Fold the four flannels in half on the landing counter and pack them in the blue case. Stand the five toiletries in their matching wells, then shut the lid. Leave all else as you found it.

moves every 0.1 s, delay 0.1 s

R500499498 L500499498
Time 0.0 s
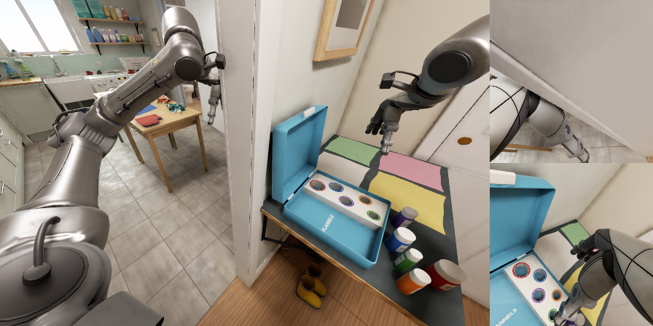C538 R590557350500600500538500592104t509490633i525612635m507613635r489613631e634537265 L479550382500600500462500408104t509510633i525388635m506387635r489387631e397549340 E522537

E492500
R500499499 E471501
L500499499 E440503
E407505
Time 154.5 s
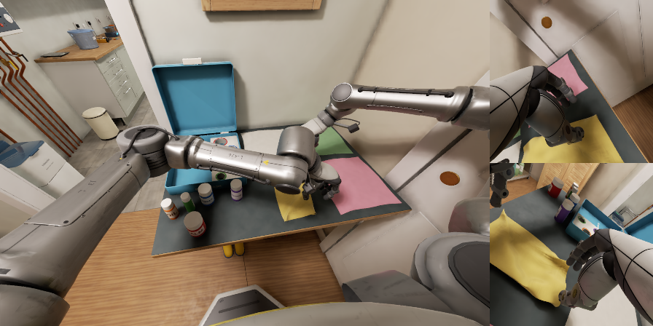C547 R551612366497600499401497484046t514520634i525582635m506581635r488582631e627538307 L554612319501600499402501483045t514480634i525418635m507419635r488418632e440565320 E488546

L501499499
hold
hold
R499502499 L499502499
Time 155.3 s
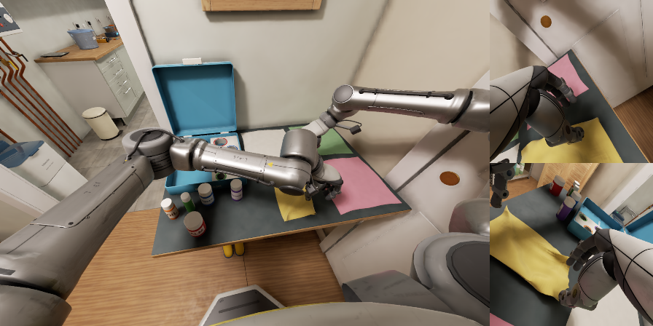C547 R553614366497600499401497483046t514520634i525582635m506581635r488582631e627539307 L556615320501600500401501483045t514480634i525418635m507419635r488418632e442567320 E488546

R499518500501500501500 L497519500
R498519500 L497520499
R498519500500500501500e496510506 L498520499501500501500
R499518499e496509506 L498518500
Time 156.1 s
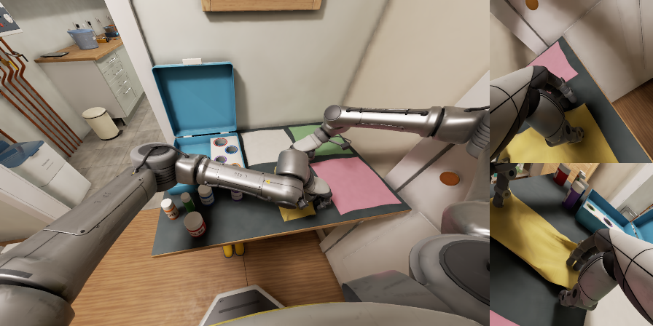C547 R553630367494600499402494483046t514520634i524582635m506581635r488582631e626547310 L554631320499600500401499483045t514480634i525418635m507419635r488418632e441577317 E488546

L499500499500500500500
hold
Ri501499501
hold
R499500499 L500500498
R499502499 L500501498
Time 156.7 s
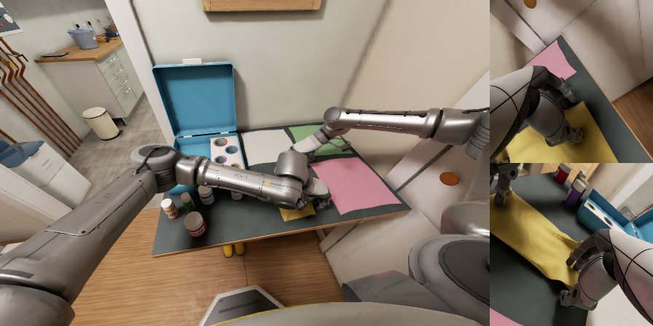C547 R553631367494600499402494483046t514520634i525581636m506581635r488582631e626547310 L554632321499600500401499484045t514480634i525418635m507419635r488418632e441577317 E488546

R499502499 L499502499
R499501499i500501500
R499502498t500500501 L499502499
hold
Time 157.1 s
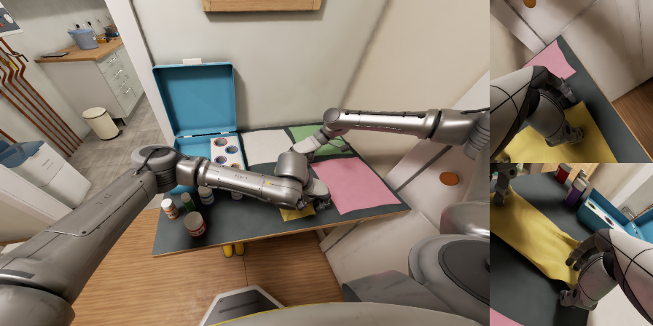C547 R553632367494600500402494483046t514520634i525581636m506581635r488582631e626548310 L554632321499600500401499484045t514480634i525418635m507419635r488418632e441578317 E488546

R499502499
R499503499
hold
R499502499 Lt500501501
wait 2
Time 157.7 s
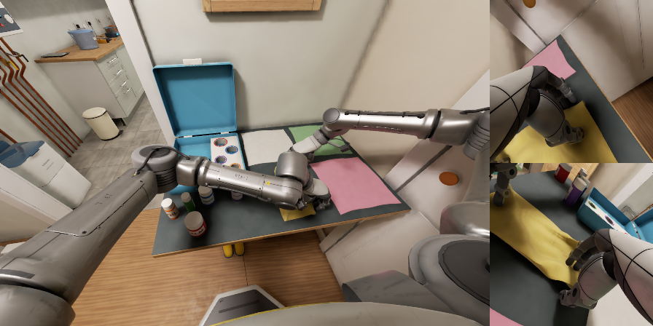C547 R553632368495600500402495483046t513520634i525582636m506581635r488582631e626548311 L555632321499600500401499484045t514480634i525418635m507419635r488418632e442578318 E488546

Rt500501500
Lt500501500
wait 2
R498502498t500502500i499497500m500498500r500499500 L498502499t500498500i500502500m500502500r500503499
Rt501505500i499493500m500495500r500495500 L497502499t501495500i500505500m500505500r500506499
R497502498m500495500 L497502499i500505500m500505500
R496502498i500493500m500495500r500495500 L497502499t501495500i500505500m500505500r500504500
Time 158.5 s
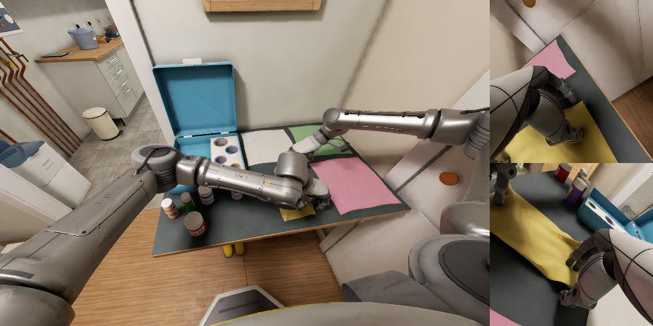C547 R553632367495600500402495483043t513519634i525579636m506579635r488580631e626548310 L554632321498600500401499484041t514478634i525421635m507421635r488421631e441577318 E488546

Ri500493500m500495500r500495500 Li500505500m500505500r500504500
R496502498t501508500i500493500m500495500r500495500 L497502498t501495500i500505500m500505500r500504500
Ri500493500m500495500r500495500 L497502498t501495500i500505500m500505500r500504500
R496502498t502509499i500493499m500495500r500495500 L497502498t501495500i500505500m500505500r500504500
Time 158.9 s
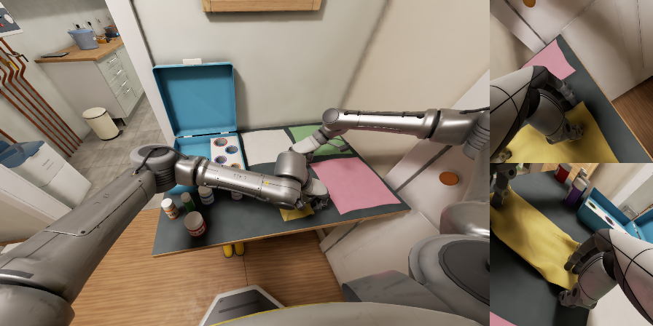C547 R552632367495600500401495484037t513518635i524570636m506572635r488573631e625548311 L553632321498600500401498484032t514475634i525427635m507427635r488426631e441577318 E488546

R495503498t502511499i500493499m500495500r500495500 Lt501494500i500505500m500505500r500504500
Rt502511499i500494500m500495500r500495500 L497502498t501494500i500505500m500505500r500504500
R496502498i500495500m500495500r500495500 Lt501493500i500506500m500506500r500504500
R495502498t502511499i500495500m500494500r500495500 L497502499t501493500i500506500m500506500r500504500
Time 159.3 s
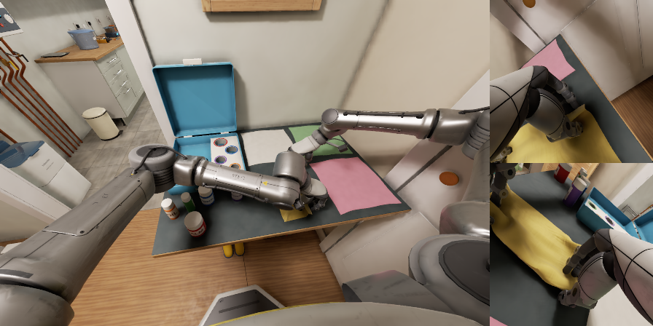C547 R551632367495600500401496483029t513518635i525561636m506566636r488567631e625548311 L552632321498600500401499484022t515472635i525433636m507434636r488431631e440577318 E488546

Rt502510500i500494500m500494500r500495500 Lt501493500i500506500m500506500r500504500
R496502498t502510500i500494500m500494500r500495500 L498503498t501492499i500506499m500506499r500504500
Rt502510499i500494498m500494499r500495500 L498503498t501496499i500507499m500506499r500504500
R496503499t502512499i500496499m500494499r500495500 L497503498i500506500m500506500r500504500
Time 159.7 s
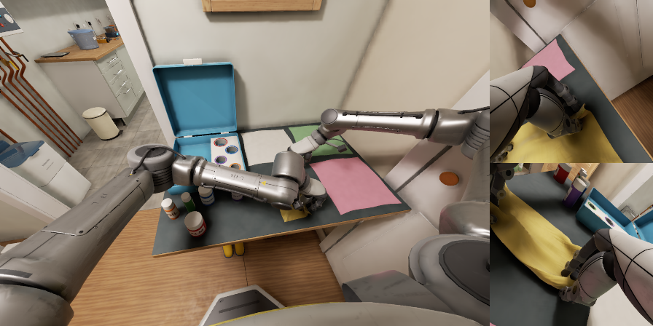C547 R550632367495600500402495483017t514524635i525555636m506560636r488561631e625548311 L552632321499600500401499484011t515468635i525440636m507440636r488436631e439577318 E488546

R496503498t502512499m500494500r500495500 L497503498i500505500m500506499r500504500
R496503498t502512499m500495500r500495500 L497503498t501497500i499505499m500503499r500505500
Rt502512499r500496500 Lt501489498i498505498m499505498r500507500
Rt502513499 Lt502480494i497509496m499507496r500507500
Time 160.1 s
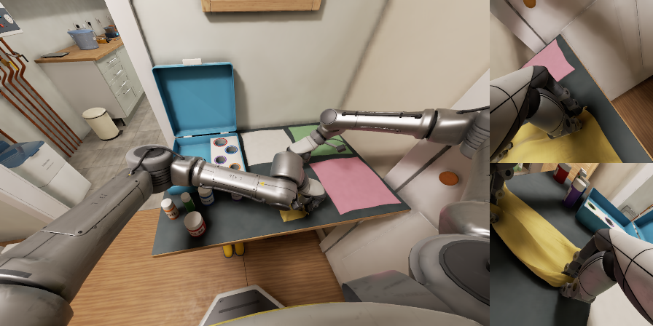C547 R549632367495600500402495483007t515529636i525551635m506553636r488554631e625548311 L551632320499600500401499484006t516466635i525446636m507443637r488442631e438578318 E488546

R498503498t502513499 Lt503475491i497511495m499510495
Rt502513497i499498499m500497498 Lt502478492
Rt503522494i498493497m500495497 Lt502479492
Rt504529490i497489495m499492496 Lt502479492
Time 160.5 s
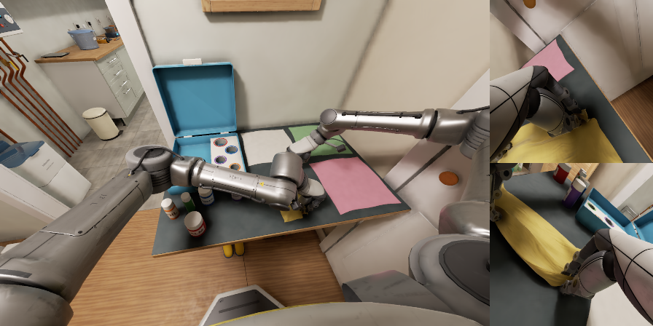C547 R550632367495600500402495483005t515532637i525552635m507553636r488552631e625548311 L551632320499600500401499484000t517462634i524447635m507444636r488448631e438578318 E488546

Rt504531489i497489495 Lt502479492
Rt504531489m499491496 Lt502479492i498512495
Rt504530490 Lt502479492
Rt504530490 Lt502479492m499509496
R498502499t504530490 L498502499t502479492
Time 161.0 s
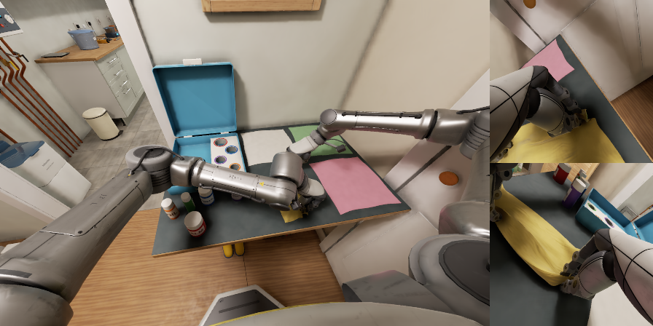C547 R549632367495600500402495483002t516533636i526549634m507553636r488552631e625548311 L551632320499600500401499484000t517461634i524447635m507444636r488448631e438578318 E488546

R497499499t504530490 L497499499t502479492
R496495499t504530490 L497495499t502479492
R496493499t504530490 L497492499t502479492
R497491498t504529490 L498491499t502479493m500506497
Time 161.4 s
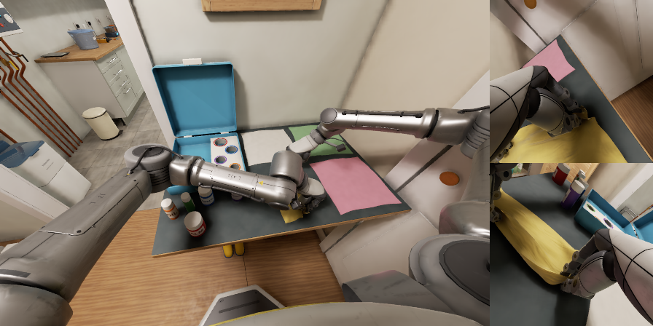C547 R549631366494600500402494483001t516535636i526550634m507553637r488552631e625548311 L550631320499600500401499484000t517461634i524447635m506447635r488449631e438577317 E488546

R497490498t504529489 L498491498t502479492
R497490498t504529489 L498490498t502479492m500506497
R497491499t504529489 L498490499t502479492i497513494
R497492499t504529489 L498492499t502479492
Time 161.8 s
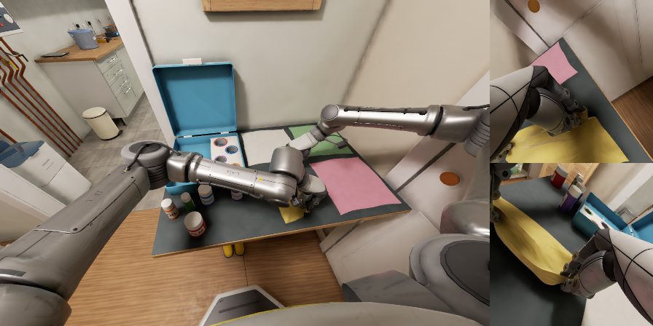C547 R548627366494600499402494483001t516535636i526550634m507553637r488552631e625546311 L550627320499600500401499484000t517460634i525447635m506447635r488449631e437575318 E488546

R498494499t504529489 Lt502479492
Rt504529489 Lt502479492
Rt504529489 L500499498t502479492
Rt504529489 Lt502479492
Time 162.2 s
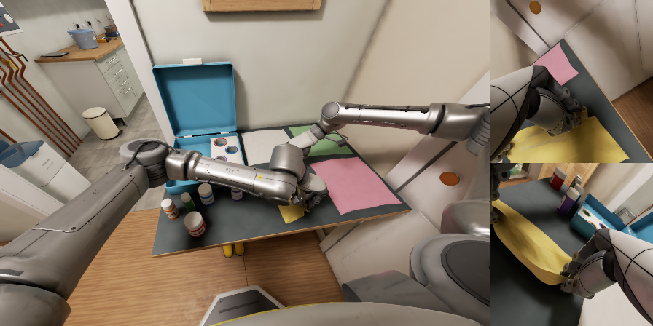C547 R547625366494600500402494483001t516535636i526550634m507553637r488552631e625545310 L550626320499600500401499484000t517460634i525446635m507447635r488449631e437574318 E488546

Rt504529489 Lt502479492
Rt504529489 L499499499t502479492
Rt504529490 Lt502479492
Rt504529490 Lt502479492
Rt504529489 L499498499t502479492
R497496498t504529489 L498496499t502479492
R494491498500500499500t504529489 L496492499t502479492
R492486498t504529489 L494487498t502479492
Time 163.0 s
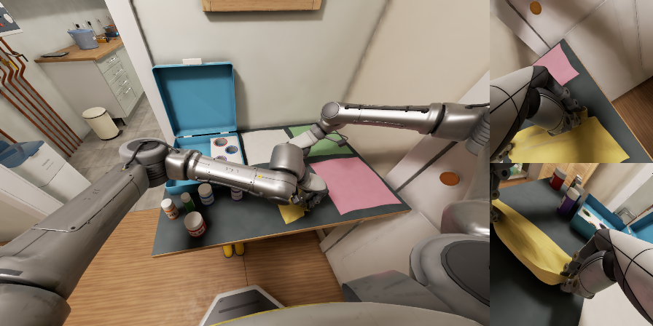C547 R547625366494600499402494483001t516535636i526550634m507553637r488552631e625545310 L549625320499600500401499484000t517460634i525446635m507447635r488449631e436573318 E488546

R490483498500500499500t504529489e495492505 L492483498t502479492
R488479499500500498500t504529489 L491480499t502479492
R487477499t504529490 L491478499t502479492
R487477498500500499500t504529490 L491477499500499500500t502479492
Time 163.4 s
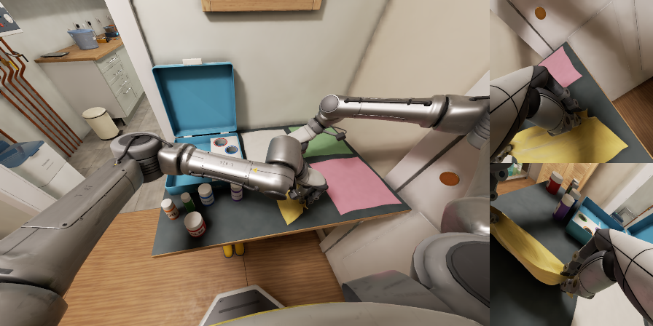C547 R543618366496600499401496483001t516535636i526550634m507553637r488552631e624541312 L547618320499600500401499484000t517460634i525446635m507447635r488449631e433569319 E488546

R488476498500500498500t504529489 L492476500t502479492
R489476499t504529489 L492476500t502479492
R488476499t504529489 L492475500t502479492
R488475499t504529489 L492476499t502479492
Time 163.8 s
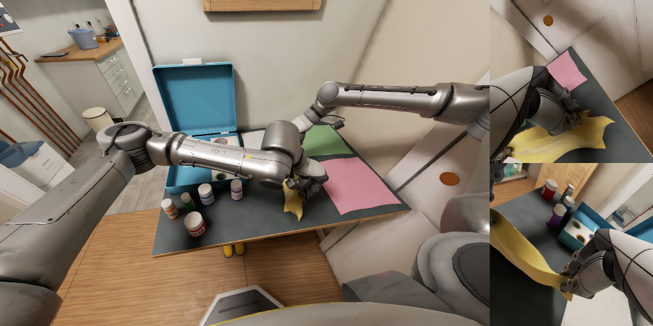C547 R538608366499600499401498484001t516535636i526550634m507553637r488552631e622538313 L543608320499600500401499483000t517460634i525446635m507447635r488449631e430562320 E488546

R489476500500500499500t504529489e493489505 L493476500t502479492
R490476500t504529489 L493476501t502479492
R490476500t504529490 L493475501t502479492
R491478500t504529490 L494478501t502479492
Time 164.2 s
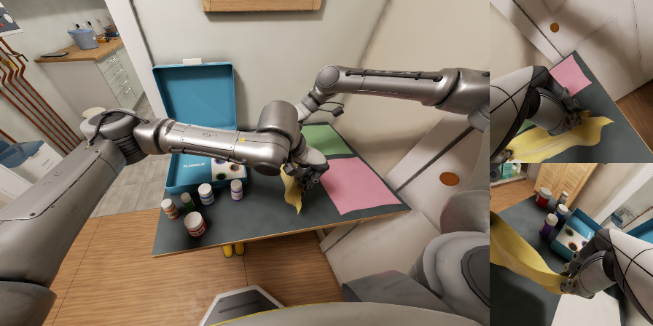C547 R534598366499600499401499483001t516535636i526550634m507553637r488552631e620533314 L540598321499600500401499483000t517460634i525446635m507447635r488449631e428555321 E488546

R493481500500500499500t504529489 L495481500t502479492
R495485500t504529489 L496486500500500499500t502479492
R496489499t504529489 L497490500t502479492
Rt504529489 Lt502479492
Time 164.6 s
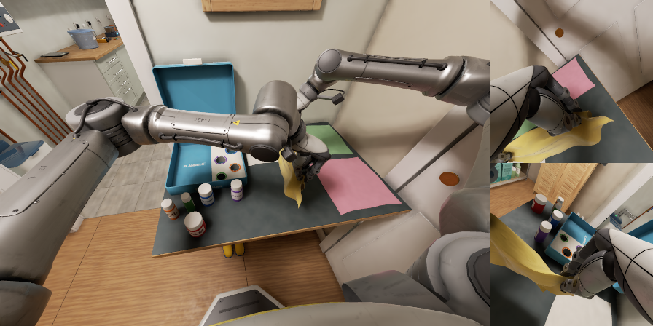C547 R531590367500600499401500483001t516535636i526550634m507553637r488552631e618531315 L538590321500600500401500483000t517460634i525446635m507447635r488449631e426550321 E488546

R499498499t504529489 L499498499t502479492
Rt504529489 Lt502479492
Rt504529490 Lt502479492
Rt504529490 Lt502479492
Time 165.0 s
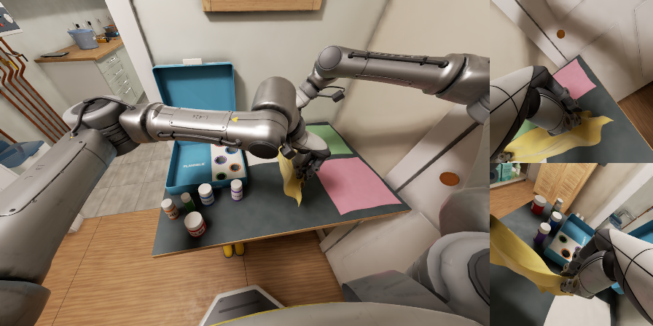C547 R530588367500600499401500483001t516535636i526550634m507553637r488552631e618530315 L538588322500600500401500483000t517460634i525446635m507447635r488449631e425549321 E488546

Rt504529489 Lt502479492
Rt504529489 Lt502479492 B503501500
Rt504529489 Lt502479492 B512502500
Rt504529489 Lt502479492 B525505500
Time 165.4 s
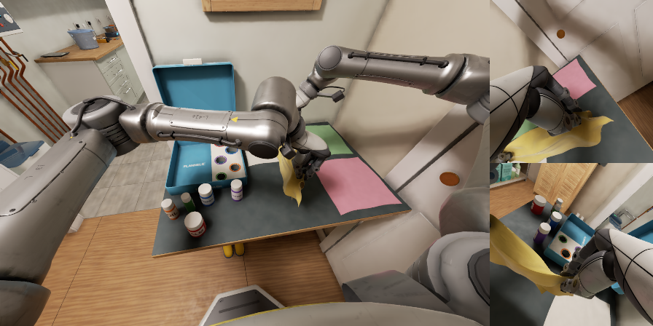C547 R530588367500600499401500483001t516535636i526550634m507553637r488552631e618530316 L538588322500600500401500483000t517460634i525446635m507447635r488449631e425549321 E488546

Rt504529489 Lt502479492 B534507500
Rt504529489 Lt502479492 B538508500
Rt504529489 Lt502479492 B537507501
R501497495501500500500t504529490 Lt502479492 B531506500
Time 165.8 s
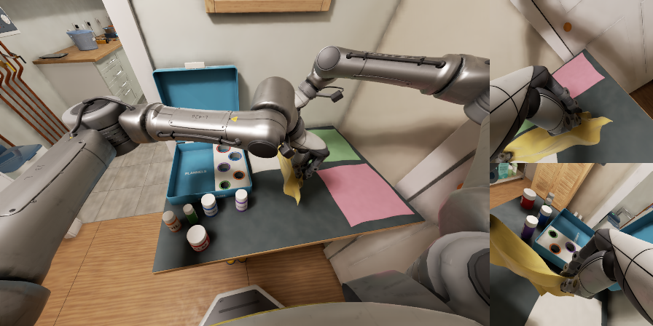C547 R530589367500600499401500483001t516535636i526550634m507553637r488552631e618531316 L538589322500600500401500483000t517460634i525446635m507447635r488449631e425549320 E488546

Rt504529490 Lt502479492 B519504500
R501496495t504529489 Lt502479492 B507501500
Rt504529489 Lt502479492
Rt504529489 Lt502479492
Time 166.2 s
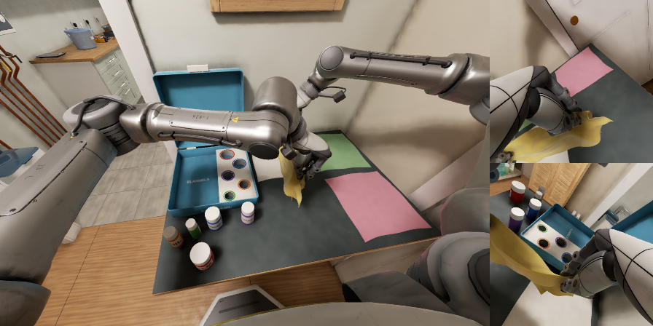C547 R531588366500600499401500484001t516535636i526550634m507553637r488552631e619530313 L539588321500600500401500483000t517460634i525446635m507447635r488449631e426549319 E488546

Rt504529489 Lt502479492
Rt504529489 Lt502479492
Rt504529489 Lt502479492
Rt504529489 Lt502479492
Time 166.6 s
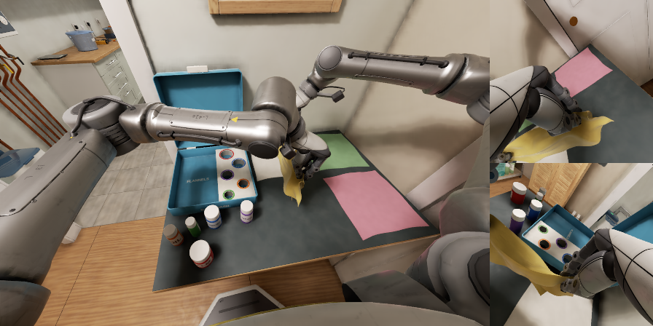C547 R530588367500600500401500483001t516535636i526550634m507553637r488552631e618530316 L538588322500600500401500483000t517460634i525446635m507447635r488449631e425549321 E488546

Rt504529490 Lt502479492
Rt504529490 Lt502479492
Rt504529489 Lt502479492
Rt504529489 Lt502479492
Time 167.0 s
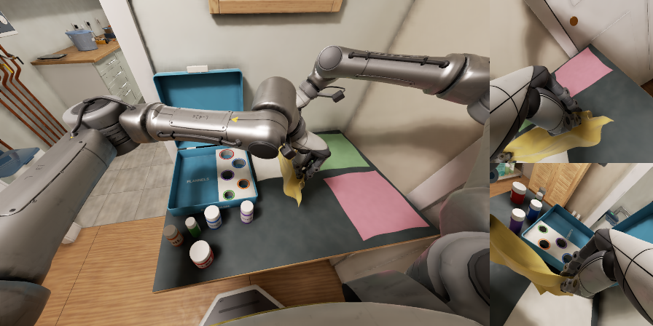C547 R530588367500600500401500483001t516535636i526550634m507553637r488552631e618530315 L538588322500600500401500483000t517460634i525446635m507447635r488449631e425549321 E488546

Rt504529489 Lt502479492
Rt504529489 Lt502479492
Rt504529489 Lt502479492
Rt504529489 Lt502479492
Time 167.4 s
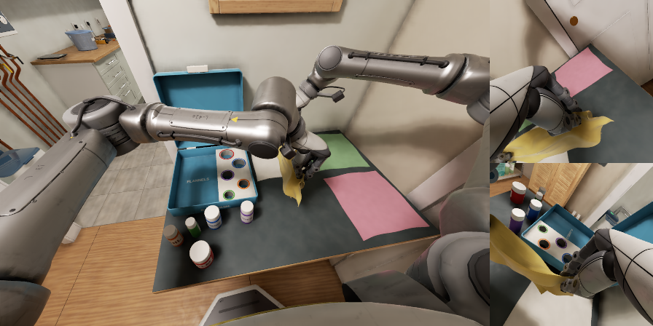C547 R530588367500600500401500483001t516535636i526550634m507553637r488552631e618530315 L538588322500600500401500483000t517460634i525446635m507447635r488449631e425549321 E488546

Rt504529489 Lt502479492
Rt504529490 Lt502479492
Rt504529490 Lt502479492
Rt504529489 Lt502479492
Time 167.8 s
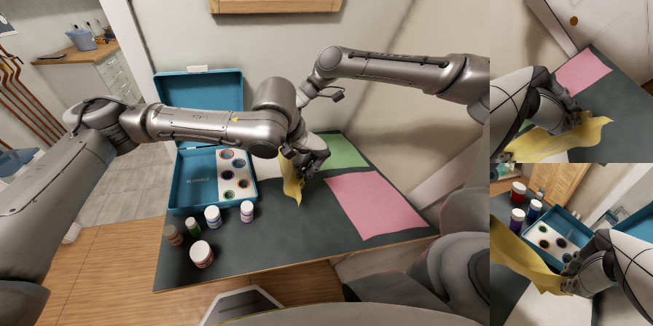C547 R530588367500600500401500483001t516535636i526550634m507553637r488552631e618530315 L538588322500600500401500483000t517460634i525446635m507447635r488449631e425549321 E488546

R498499500t504529489 L498499500t502479492
R496499504t504529489 L496499504t502479492
R494499509t504529489 L493499510t502479492
R490499513t504529489 L490499515t502479492
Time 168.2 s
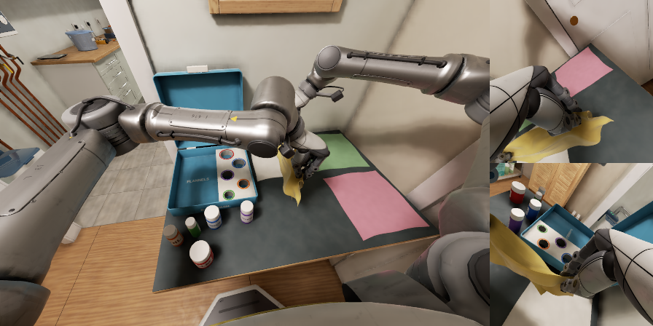C547 R530588368500600500401500484001t516535636i526550634m507553637r488552631e617531316 L537588323500600500401500483000t517460634i525446635m507447635r488449631e425549321 E488546

R486499515t504529489 L487499517t502479492
R484499516t504529489 L484499518t502479492
R482499516t504529490 L482499517t502479492
R481499513501500500500t504529490 L481499513t502479492
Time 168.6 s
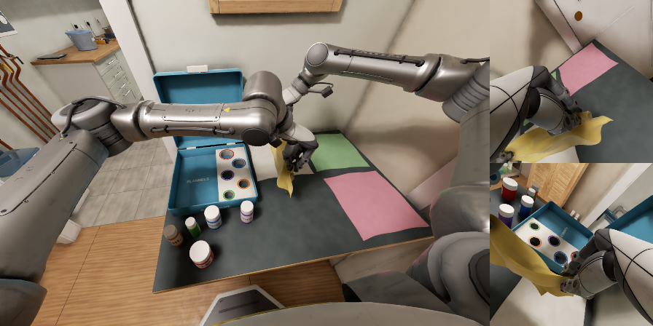C547 R525588375500600499401500483001t516535636i526550634m507553637r488552631e611532322 L532588330500600500401500483000t517460634i525446635m507447635r488449631e420549320 E488546

R480499509t504529489 L479500510t502479492
R478500506t504529489e481501513 L477500507t502479492
R475501505t504529489e480502513 L475501505t502479492
R473502504t504529489e478503514 L473503504t502479492
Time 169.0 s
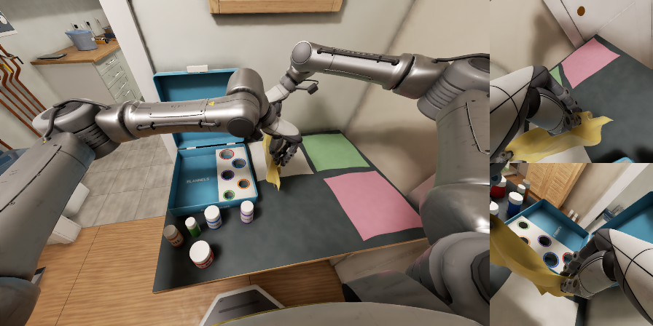C547 R516589380500600500401500483001t516535636i526550634m507553637r488552631e604533328 L524589336500600500401500483000t517460634i525446635m507447635r488449631e412550318 E488546

R472504502t504529489e478503513 L472504502t502479492
R472505500t504529489 L472505500t502479492
R472505498t504529490 L473505498t502479492
R473505496t504529490 L474506497t502479492
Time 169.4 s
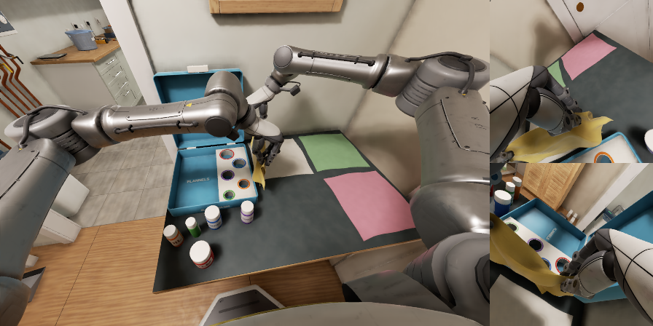C547 R505591382500600500401500483001t516535636i526550634m507553637r488552631e595534333 L512591337500600500401501483000t517460634i525446635m507447635r488449631e402552314 E488546

R475507495t504529489 L475508495t502479492
R476509495t504529489 L476510495t502479492
R477512494t504529489 L476512495t502479492
R477512494t504529489e483506507 L477512494t502479492
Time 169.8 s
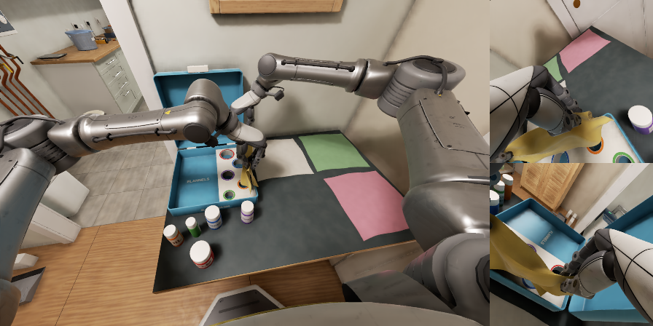C547 R493594381500600500401500483001t516535636i526550634m507553637r488552631e588537337 L501594336500600500401500483000t517460634i525446635m507447635r488449631e392555309 E488546

R476512495t504529489e481505507 L477512495t502479492
R476510495t504529489e480505507 L476511495t502479492
R477510494t504529489 L476510495t502479492
R476510494t504529489 L476510494t502479492
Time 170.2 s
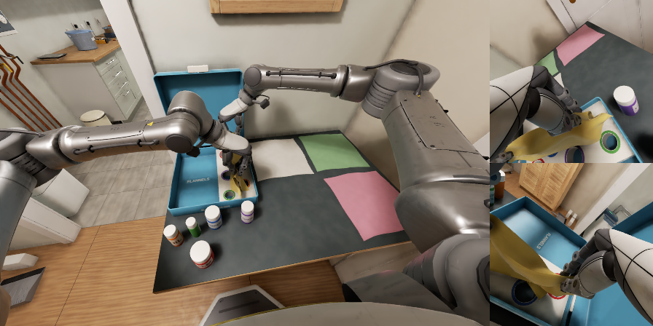C547 R483600379500600500401500483001t516535636i526550634m507553637r488552631e581538339 L491600335500600500401500483000t517460634i525446635m507447635r488449631e383558303 E488546

R476510494t504529490 L476510494t502479492
R476509495t504529490 L476510495t502479492
R476509495t504529489 L476509495t502479492
R476508495t504529489e478505504 L476508495t502479492
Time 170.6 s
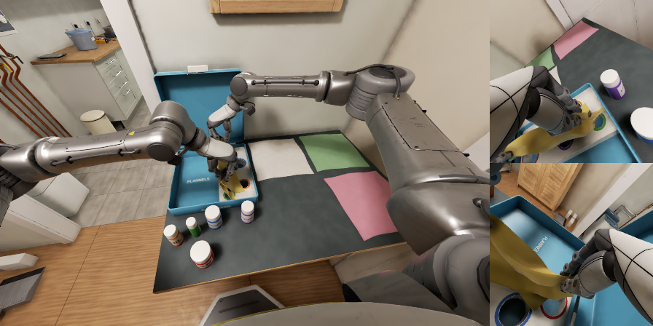C547 R473605377500600500401500483001t516535636i526550634m507553637r488552631e573541342 L480605333500600500401500483000t517460634i525446635m507447635r488449631e374560296 E488546

R477507494t504529489e477503504 L477507495t502479492
R479506494t504529489 L480506495t502479492
R484505496t504529489 L484505496t502479492e490497489
R489503497t504529489 L488504497t502479492
